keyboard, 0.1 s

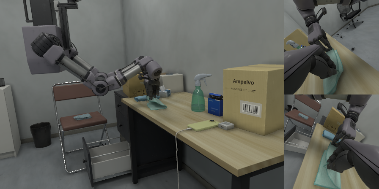R 39 283 1336, -5 99 10, 0 -10 100, 0, tips 14 37 125, 21 51 126, 5 52 125, -11 47 121, -28 48 110. L 25 284 1449, -2 99 -11, -27 10 96, 0, tips 14 -37 125, 21 -50 125, 5 -53 125, -11 -46 121, -28 -48 110. Base. Camera 1108, -1 19 98, 100 6 0

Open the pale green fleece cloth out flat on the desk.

R> d5 r16 w1 i1 e1 L> d4 r17 w2 k1 q1
